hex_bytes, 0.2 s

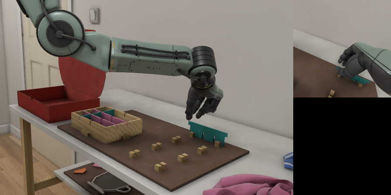R 161 286 963, -22 91 36, 69 -12 72, 17, tips 19 38 148, 31 74 150, 8 74 150, -14 48 80. Camera 375, 1 24 97, 100 -3 0

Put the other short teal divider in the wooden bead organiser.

78B8317EB82D81A8ACDAA800800800800800800800800800800800800
